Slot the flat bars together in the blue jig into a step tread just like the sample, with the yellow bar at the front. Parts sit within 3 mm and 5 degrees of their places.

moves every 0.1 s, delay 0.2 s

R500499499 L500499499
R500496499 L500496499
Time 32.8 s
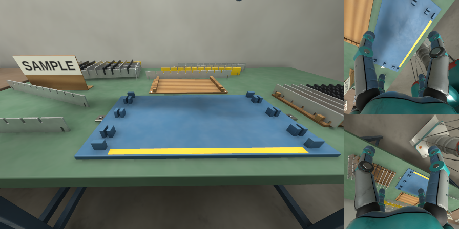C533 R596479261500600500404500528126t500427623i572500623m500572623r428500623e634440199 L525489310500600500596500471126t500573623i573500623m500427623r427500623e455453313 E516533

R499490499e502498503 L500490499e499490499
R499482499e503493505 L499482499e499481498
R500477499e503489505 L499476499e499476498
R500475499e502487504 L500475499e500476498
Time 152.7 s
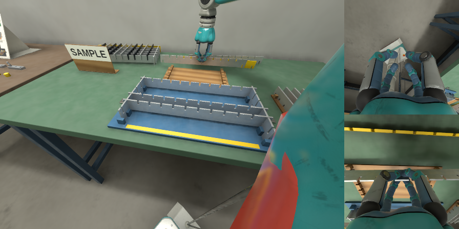C544 R532556396500600501558500419003t500493623i507500623m500509623r491500622e579488343 L379531219501600500416500554027t500520623i520500623m500480623r480500623e382451151 E456544

R484481441500501502500
R484483440
R484484440499501501500
R484487440499501501500
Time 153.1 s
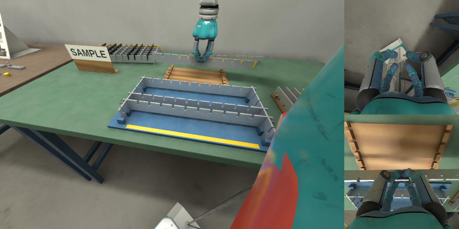C544 R526548372498600502557502418003t500493623i507500623m500509623r491500622e591481340 L379531219501600500416500554027t500520623i520500623m500480623r480500623e382451151 E456544

R485490442500501502500
R487494450
R489498459500501501500
R492504472
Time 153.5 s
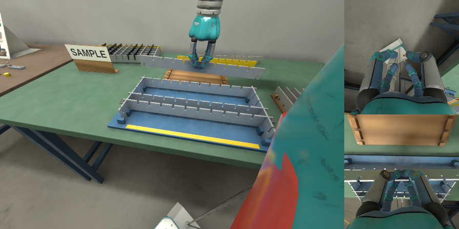C544 R519543347497600502556503417003t500493623i507500623m500509623r491500622e593478339 L379531219501600500416500554027t500520623i520500623m500480623r480500623e382451151 E456544

R495507484
R499505493499500500500
hold
hold
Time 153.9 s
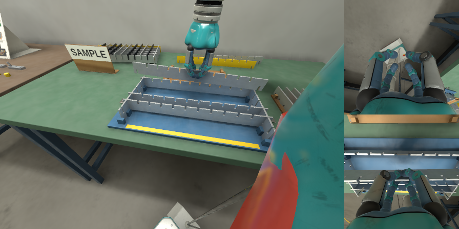C544 R516545336496600502556504417003t500493623i507500623m500509623r491500622e591482340 L379531219501600500416500554027t500520623i520500623m500480623r480500623e382451151 E456544

hold
R500499500
R501502500499500500500
R502504501
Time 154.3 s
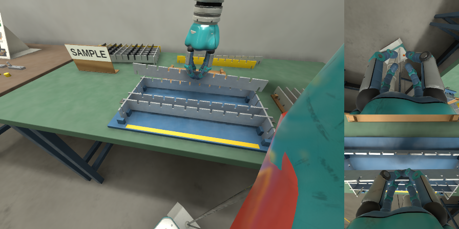C544 R516546336496600501555503417003t500493623i507500623m500509623r491500622e591483340 L379531219500600500416500554027t500520623i520500623m500480623r480500623e382451151 E456544

R502504501499500500500
R502503501
R500503499
R498503497
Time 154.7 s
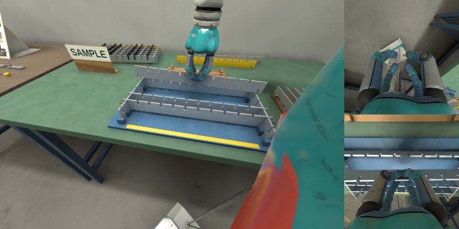C544 R517548337496600500555502417003t500493623i507500623m500509623r491500622e591483340 L379531219500600500416500554027t500520623i520500623m500480623r480500623e382451151 E456544

R498502497
R500502499
R502502501
R503503502
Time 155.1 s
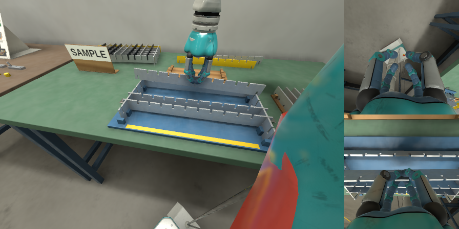C544 R516549336496600500555502417003t500493623i507500623m500509623r491500622e590485340 L379531219500600500416500554027t500520623i520500623m500480623r480500623e382451151 E456544

R502503501i474500479r525500482
R500502499
R499502497
R498502497
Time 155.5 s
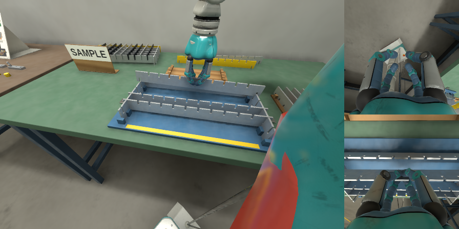C544 R517551337496600500555502417003t500493623i507500623m500509623r491500622e591485339 L379531219500600500416500554027t500520623i520500623m500480623r480500623e382451151 E456544

R500502498
R502502501
R504502503
R502502501
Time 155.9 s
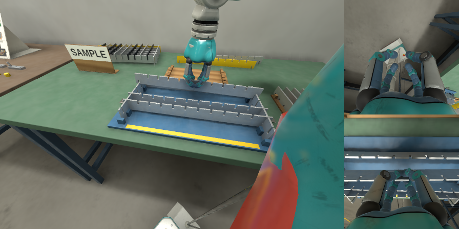C544 R516553336496600500555502417003t500493623i507500623m500509623r491500622e590487339 L379531219500600500416500554027t500520623i520500623m500480623r480500623e382451151 E456544

R499501499
R496501498500500499500
R496501498
R498501498499500499500
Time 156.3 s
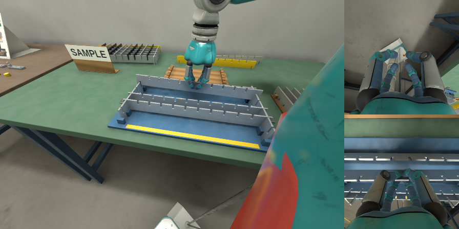C544 R516554336497600500555502417003t500493623i507500623m500509623r491500622e590487339 L379531219500600500416500554027t500520623i520500623m500480623r480500623e382451151 E456544

R500500500
R502501501500500499500
R504502502
R504501501500500499500
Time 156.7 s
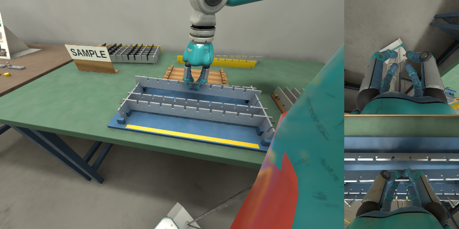C544 R516555336498600499555500417002t500493623i507500623m500509623r491500622e589489340 L379531219500600500416500554027t500520623i520500623m500480623r480500623e382451151 E456544

R502500500
R501500500500500499500
R498501499
R497500499500500499500
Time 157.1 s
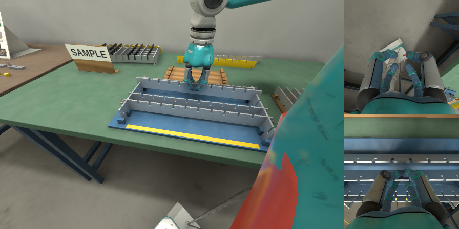C544 R516556337499600499555500417003t500493623i507500623m500509623r491500622e589489339 L379531219501600500416500554027t500520623i520500623m500480623r480500623e382451151 E456544

R498500499500500499500
R501500499
R502500499
R503501499
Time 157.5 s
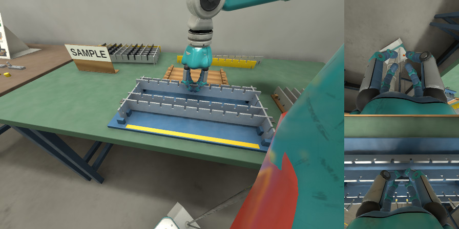C544 R516557337501600499555499417003t500493623i507500623m500509623r491500622e587490340 L379531219500600500416500554027t500520623i520500623m500480623r480500623e382451151 E456544

R502503499
R501504500
R501503500t500510494i485500491m500485491r513500492
Rt500499500i499500500m500499500r501500500
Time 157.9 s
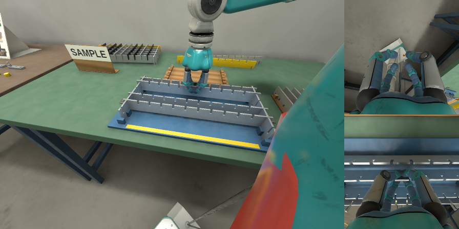C544 R516559337500600499555499417003t500493623i507500623m500509623r491500622e588491339 L379531219501600500416500554027t500520623i520500623m500480623r480500623e382451151 E456544

R500498499t500499500i501500500m500501500r499500500
Rt500498500i503500500m500502500r498500500
Rt500497499i503500499m500503499r497500499
Rt500497499i503500499m500503499r497500499
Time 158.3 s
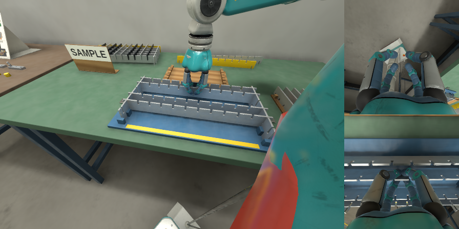C544 R516559337501600499555499417007t500491624i509500624m500511624r489500623e588491339 L379531219500600500416500554027t500520623i520500623m500480623r480500623e382451151 E456544

Rt500497499i503500499m500503499r497500499
Rt500499500i501500500m500501500r499500500
R501498500t500495501i505500501m500504501r496500501
R501496500r497500501
R501492499
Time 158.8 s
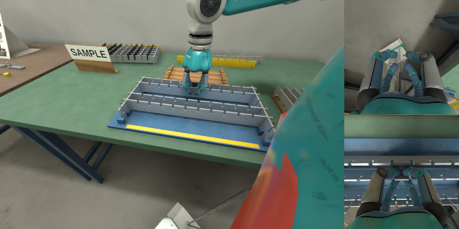C544 R516559337500600499555499417013t500487622i513500622m500514622r486500622e587491339 L379531219500600500416500554027t500520623i520500623m500480623r480500623e382451151 E456544

R500487499t500499500m500501500
R504482506501500500500t500497500i504500500m500504500r496500501
R511478516502500500500
R520479528504499500500t500497500m500503500r497500500
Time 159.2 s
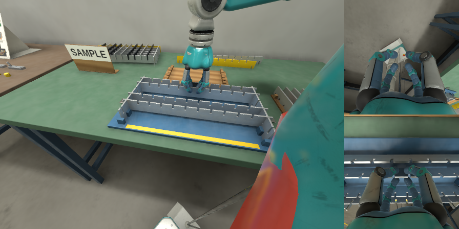C544 R516556336500600499555499417021t500483623i517500623m500517623r483500623e588490340 L379531219500600500416500554027t500520623i520500623m500480623r480500623e382451151 E456544

R527484540506498499500
R533490548506498499500
R534493551507498499500
R535496551508498499500
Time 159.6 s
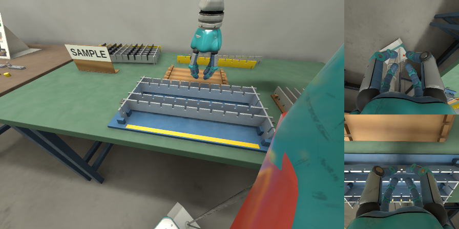C544 R524549348501600505557503418027t500480623i520500623m500520623r480500623e594480338 L379531219500600500416500554027t500520623i520500623m500480623r480500623e382451151 E456544

R535497551508498499500
R535499551507498499500
R535500551507498499500
R535501551508498499500
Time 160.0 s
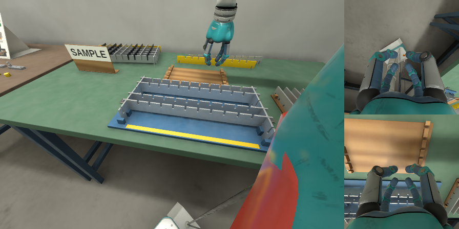C544 R539547371502599515559511420027t500480623i520500623m500520623r480500623e601471334 L379531219501600500416500554027t500520623i520500623m500480623r480500623e382451151 E456544

R535501551508498499500
R535502550508498499500
R534504550508498499500
R530505545507498499500
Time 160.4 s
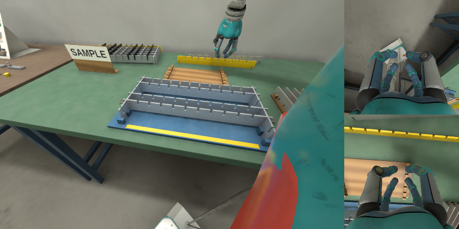C544 R554548393503597525561519423027t500480623i520500623m500520623r480500623e603470333 L379531219500600500416500554027t500520623i520500623m500480623r480500623e382451151 E456544

R525504537506498499500
R518504527504499499500
R512504518503499499500
R507503510
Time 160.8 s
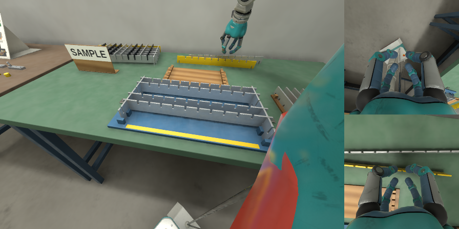C544 R567550413503594535564525427027t500480623i520500623m500520623r480500623e600476335 L379531219500600500416500554027t500520623i520500623m500480623r480500623e382451151 E456544

hold
hold
hold
hold
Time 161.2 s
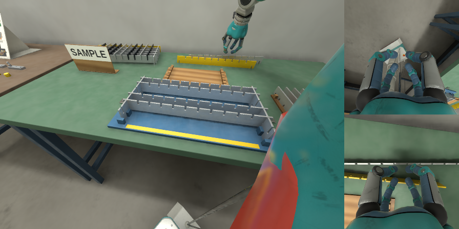C544 R570552418503593537565526428027t500480623i520500623m500520623r480500623e598479336 L379531219500600500416500554027t500520623i520500623m500480623r480500623e382451151 E456544

R500503501
R500508504
R500515507501500500500
R500519509
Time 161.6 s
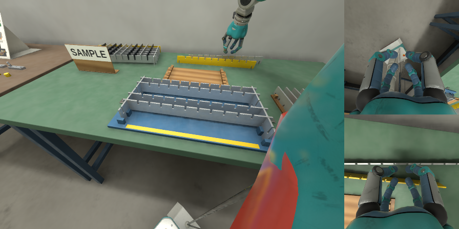C544 R570553418503593537565526428027t500480623i520500623m500520623r480500623e598480336 L379531219500600500416500554027t500520623i520500623m500480623r480500623e382451151 E456544

R500519508
R501515507
R501511505
R501508503t500505500i495500500m500495500r504500500
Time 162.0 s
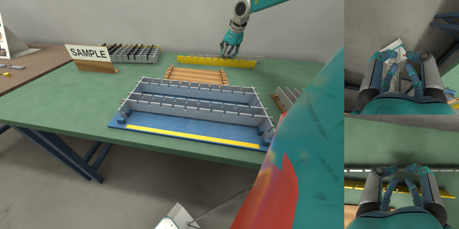C544 R570560422503593538564527428027t500480623i520500623m500520623r480500623e593486338 L379531219500600500416500554027t500520623i520500623m500480623r480500623e382451151 E456544

R501504502
Rt500506500i494500500m500495500r505500500
Rt500506500i494500500m500494500r505500500
R500498499t500505500i494500500m500494500r505500500
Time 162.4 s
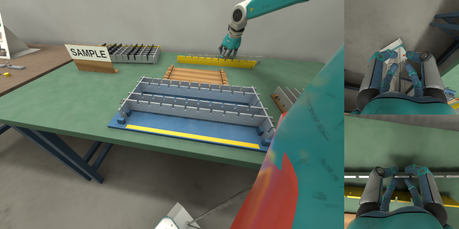C544 R570565424503593538564527428021t500483623i517500624m500518623r482500623e590490339 L379531219500600500416500554027t500520623i520500623m500480623r480500623e382451151 E456544

Rt500506500i494500500m500494500r505500500
Rt500506500i494500500m500494500r505500500
Rt500501499i495500499m500499499r505500500
Rt500505497i493500496m500492496r506500497
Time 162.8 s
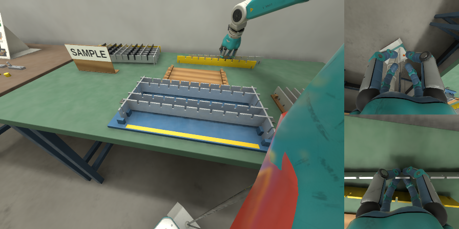C544 R570565424503592538564527428010t500489624i511500624m500512624r487500623e590490339 L379531219500600500416500554027t500520623i520500623m500480623r480500623e382451151 E456544

Rt500512492i483500488m500481488r517500489
Rt500519488i474500481m500472481r525500481
Rt500519487i474500480m500471479r526500480
R500497499m500473480
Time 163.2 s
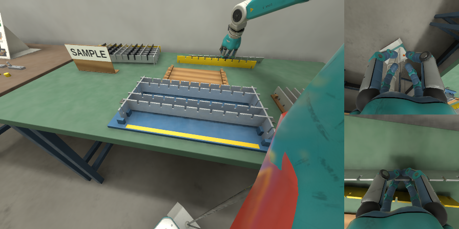C544 R570565424503593538564527428005t500491623i508500623m500510623r490500623e590490338 L379531219500600500416500554027t500520623i520500623m500480623r480500623e382451151 E456544

R500491499r525500482
R500484496
R496476490499500501500
R491470481498500501500
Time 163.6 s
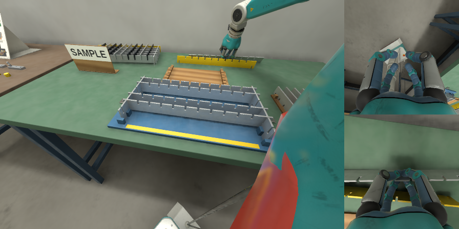C544 R570564423504593538565527428003t500493622i507500622m500509623r491500622e591489338 L379531219500600500416500554027t500520623i520500623m500480623r480500623e382451151 E456544

R483470468496501501500
R475474457495502501500e517468493
R471480450494502502500
R470484446493502502500
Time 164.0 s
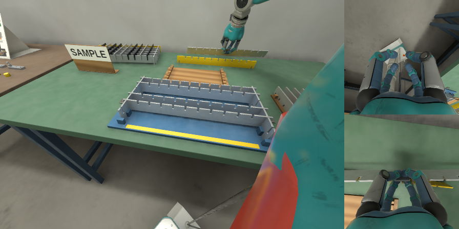C544 R566553416503594535564526428003t500493622i507500622m500509623r491500622e598479336 L379531219500600500416500554027t500520623i520500623m500480623r480500623e382451151 E456544

R469487445493502502500
R469490445494502502500
R468493445494502502500
R468494445493501502500
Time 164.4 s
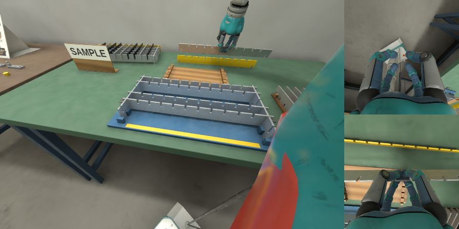C544 R553545393501596527562520424003t500493622i507500622m500509623r491500622e603468333 L379530219501600500416500554027t500520623i520500623m500480623r480500623e382451151 E456544

R468495446493501502500
R468497445493502502500
R468498445493502502500
R468498446493502502500
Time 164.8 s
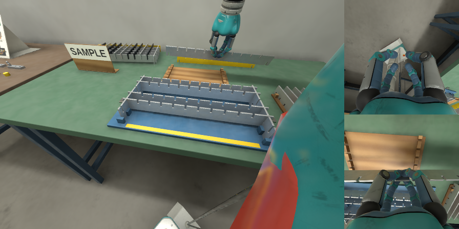C544 R539543370500598518560515421003t500493622i507500622m500509623r491500622e603466333 L379530219500600500416500554027t500520623i520500623m500480623r480500623e382451151 E456544

R468499446493502502500
R470501449494502502500
R475502455495501501500e479523510
R479502463496501501500e479521508
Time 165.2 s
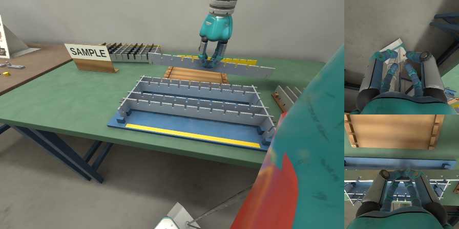C544 R525542346497600509557509418003t500493622i507500622m500509623r491500622e598474337 L379530219500600500416500554027t500520623i520500623m500480623r480500623e382451151 E456544

R485503473497501501500e484517505
R491504483497500501500e490511503
R496501492
R499499497
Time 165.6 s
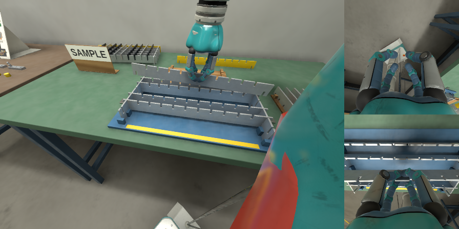C544 R516545330496600503555504417003t500493622i507500622m500509623r491500622e590484340 L379531219500600500416500554027t500520623i520500623m500480623r480500623e382451151 E456544

hold
hold
hold
R501501500500500499500
R501503501
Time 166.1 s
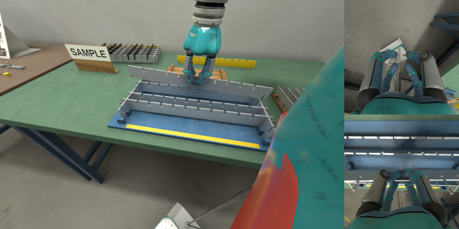C544 R515545328496600501556503417003t500493622i507500622m500509623r491500622e589484340 L379530219500600500416500554027t500520623i520500623m500480623r480500623e382451151 E456544

R501504501499500499500
R501504501t500517489r525500481
R501504500499499499500
R500503499
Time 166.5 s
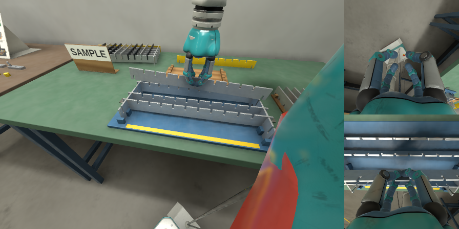C544 R515547328497600500556502417003t500493622i507500622m500509623r491500622e588485340 L379530219500600500416500554027t500520623i520500623m500480623r480500623e382451151 E456544

R498502497
R498502497
R500503499
R502503502
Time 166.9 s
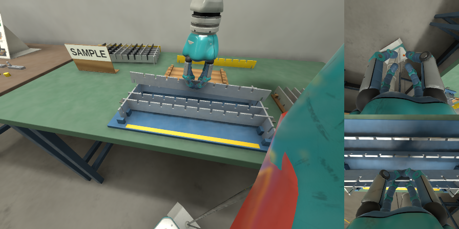C544 R515549328498600499556501417003t500493622i507500622m500509623r491500622e587487341 L379530219500600500416500554027t500520623i520500623m500480623r480500623e382451151 E456544

R503502502
R502502501
R499502498
R497502497
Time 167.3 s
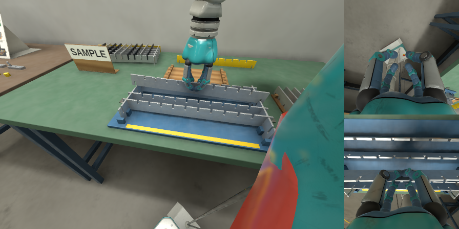C544 R515551328498600499556501417003t500493622i507500622m500509623r491500622e588488340 L379530219500600500416500554027t500520623i520500623m500480623r480500623e382451151 E456544

R498502498
R501502500
R504502501
R504502502
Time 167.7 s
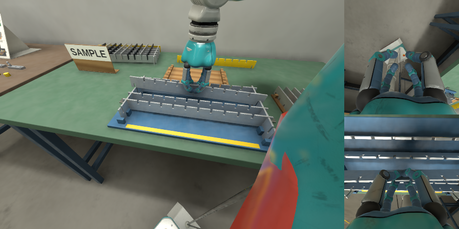C544 R514553328498600500556501417003t500493622i507500622m500509623r491500622e587489340 L379530219500600500416500554027t500520623i520500623m500480623r480500623e382451151 E456544

R501502500
R498502499500500499500
R496502498
R497501498500500499500
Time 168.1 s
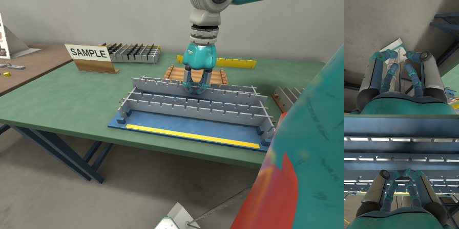C544 R515554328498600499556501417003t500493622i507500622m500509623r491500622e588490340 L379530219500600500416500554027t500520623i520500623m500480623r480500623e382451151 E456544

R499500499
R501501500500500499500
R503501501
R504501502500500499500
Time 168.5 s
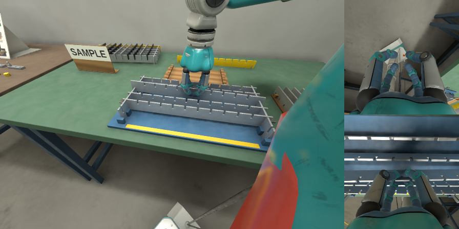C544 R514555328499600499556500417003t500493622i508500622m500509623r491500622e586491340 L379530219500600500416500554027t500520623i520500623m500480623r480500623e382451151 E456544

R503500501
R502500500500501499500
R500501500
R498501499500500499500
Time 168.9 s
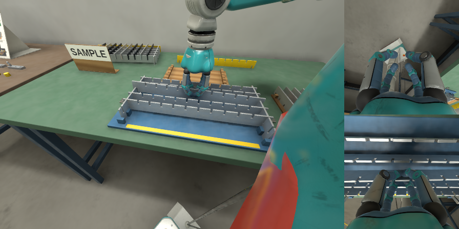C544 R515556328500600499557499418003t500493622i507500622m500509623r491500622e586491340 L379530219501600500416500554027t500520623i520500623m500480623r480500623e382451151 E456544

R497500499500500499500
R499499499500500499500
R501500500
R503501499
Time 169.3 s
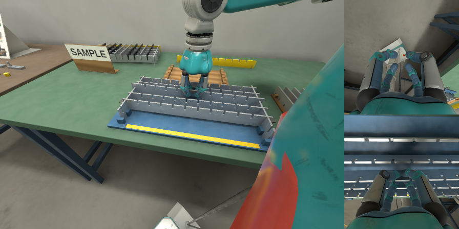C544 R514557328502600499556498417003t500493622i508500622m500509623r491500622e584493340 L379530219500600500416500554027t500520623i520500623m500480623r480500623e382451151 E456544

R503502499
R501503499i475500482m500473479r526500480
R501505499t500515491i478500485m500476483r523500484
Rt500506497i490500495m500489494r510500494
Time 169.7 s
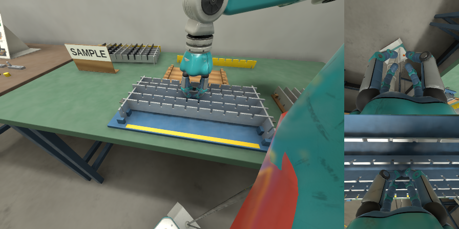C544 R515558328502600499556498417003t500493622i507500622m500509623r491500622e585493340 L379530219501600500416500554027t500520623i520500623m500480623r480500623e382451151 E456544

R501499500t500499500i501500500m500501500r499500500
Rt500498500i502500500m500502500r498500500
Rt500497500i503500500m500503500r497500500
Ri503500499
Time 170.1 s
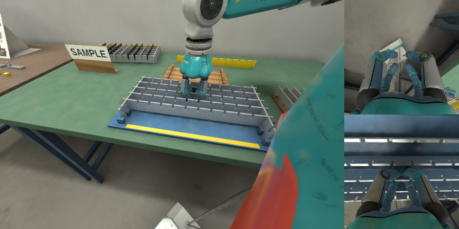C544 R514559328502600499556498417005t500492623i508500623m500510623r490500622e585494340 L379530219500600500416500554027t500520623i520500623m500480623r480500623e382451151 E456544

Rm500502500r498500500
Rt500499500
R500497500t500495500i506500501m500505500r495500500
R500495500t500494500
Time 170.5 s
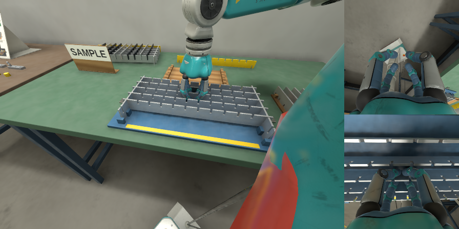C544 R515559328502600499556498417011t500489623i512500622m500513623r487500622e585494340 L379530219500600500416500554027t500520623i520500623m500480623r480500623e382451151 E456544

R500491499
R500486500t500497500i503500500r498500501
R504481507t500496500i504500500m500503500r497500501
R508478517t500497500m500503500
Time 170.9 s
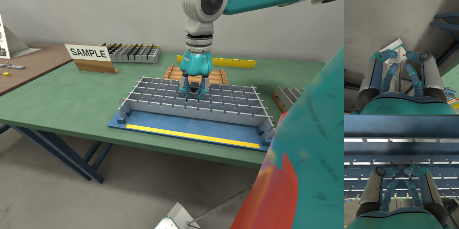C544 R514557328502600499556498417021t500483623i517500623m500517623r483500622e585493340 L379530219500600500416500554027t500520623i520500623m500480623r480500623e382451151 E456544

R514480531501500500500
R520485543502500500500
R525490550502500500500
R526493553502500500500
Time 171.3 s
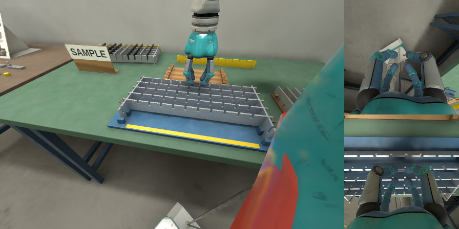C544 R519549338502600500556499417027t500480623i520500623m500520623r480500623e589485340 L379530219501600500416500554027t500520623i520500623m500480623r480500623e382451151 E456544

R526496554503501500500
R525497554
R526499554502500499500
R526500554503500499500
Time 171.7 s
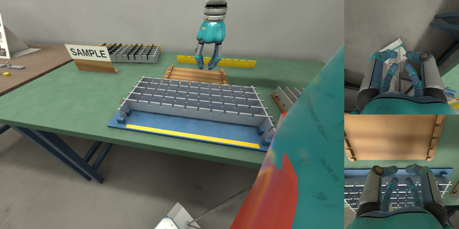C544 R530547361502600503555502417027t500480623i520500623m500520623r480500623e596476338 L379530219500600500416500554027t500520623i520500623m500480623r480500623e382451151 E456544

R525501554503500500500
R525501554503500500500
R525502553503500500500
R524503551503500500500
